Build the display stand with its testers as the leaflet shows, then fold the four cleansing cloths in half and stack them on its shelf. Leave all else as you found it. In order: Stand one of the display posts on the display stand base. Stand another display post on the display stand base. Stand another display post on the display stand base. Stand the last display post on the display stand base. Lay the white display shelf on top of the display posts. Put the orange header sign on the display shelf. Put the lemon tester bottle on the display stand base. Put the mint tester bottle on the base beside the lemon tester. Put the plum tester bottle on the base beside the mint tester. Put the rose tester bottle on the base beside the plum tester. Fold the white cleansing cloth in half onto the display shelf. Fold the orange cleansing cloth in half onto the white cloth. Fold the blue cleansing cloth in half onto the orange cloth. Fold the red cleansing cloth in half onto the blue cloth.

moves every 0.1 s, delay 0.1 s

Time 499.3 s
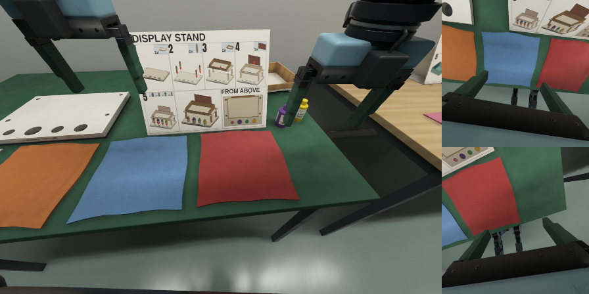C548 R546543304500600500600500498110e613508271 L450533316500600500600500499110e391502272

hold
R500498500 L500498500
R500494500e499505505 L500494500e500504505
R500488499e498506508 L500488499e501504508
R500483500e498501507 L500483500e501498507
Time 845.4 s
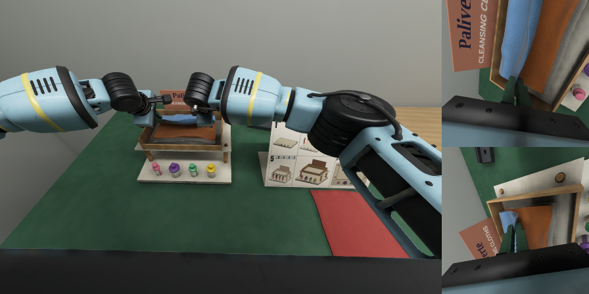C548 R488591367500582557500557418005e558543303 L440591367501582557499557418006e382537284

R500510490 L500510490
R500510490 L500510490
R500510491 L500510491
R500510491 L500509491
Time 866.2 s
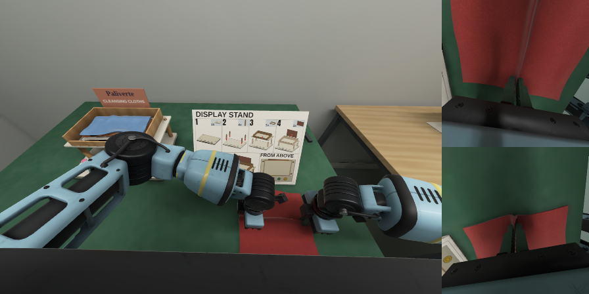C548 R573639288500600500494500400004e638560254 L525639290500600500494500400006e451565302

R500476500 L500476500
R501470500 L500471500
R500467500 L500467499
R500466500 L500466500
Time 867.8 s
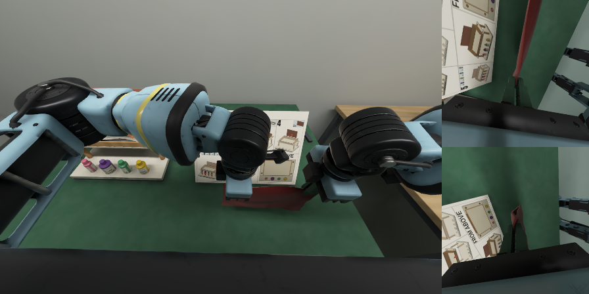C548 R555591296501599511496511401004e629544271 L508591297500599513497513401006e432537305

R474480512506498500500 L474480509505499500500
R474480511506499500500e478486523 L474480509505499500500
R474481511505499500500e478484521 L474481509505499500500
R475481511505499500500e478486519 L475481509505499501500
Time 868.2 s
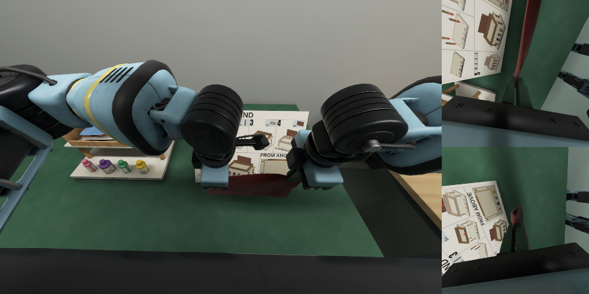C548 R544582301500598519498519402004e620538282 L496583301500598520498520402006e420532303

R480485509504499500500 L480484507504499501500
R486489507504500500500 L486489505503499500500
R493494504 L493495503
hold
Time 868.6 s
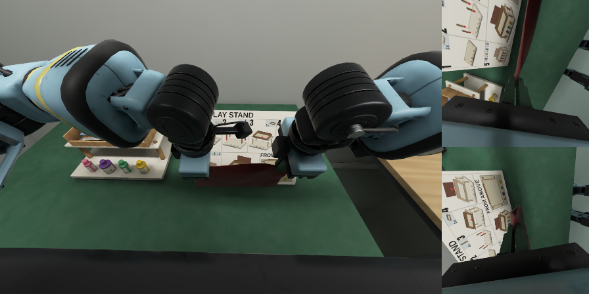C548 R537577304501597524499524403004e613535286 L490578303500597525500525403006e414529301

R500500500
hold
hold
hold
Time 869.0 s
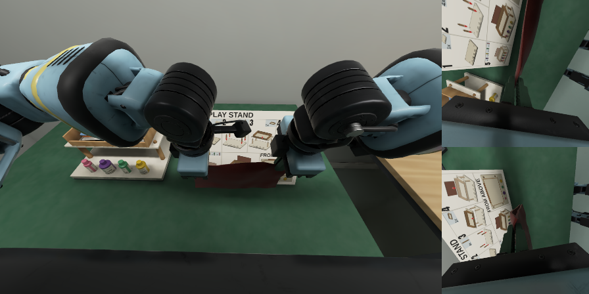C548 R537577304500597524499524403004e613535287 L490578303499597524500524403006e414529301

B500503500
L500500500 B500506500
B500510500
B501515500
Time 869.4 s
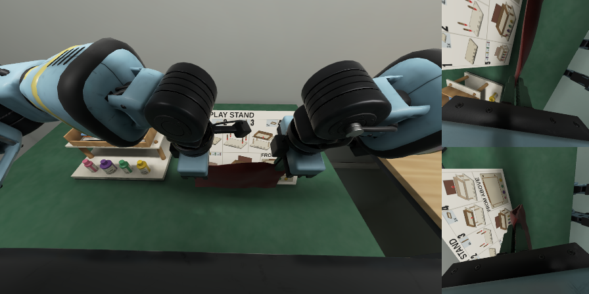C548 R537577304500597524499524403004e613535287 L490578303499597524500524403006e413529301

B501519500
B501522501
B501525501
B501528500
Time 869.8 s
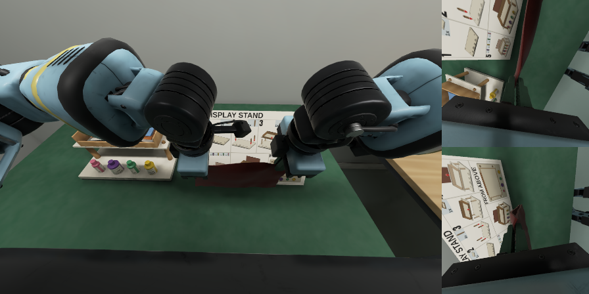C548 R537577304500597524499524403004e613535286 L490578303499597524500524403006e413529301

B501531500
B501533500
B501536501
B502537501
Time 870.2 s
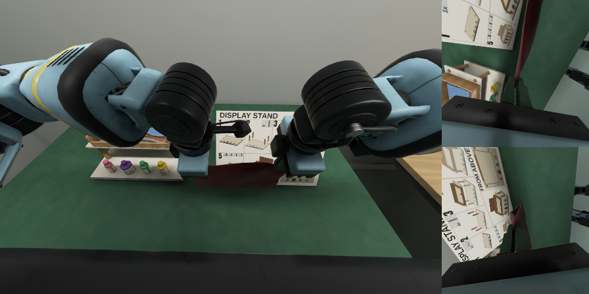C548 R537577304500597524499524403004e613535286 L490578303499597524500524403006e413529301

B502538501
B502539500
B501539500
B501538500
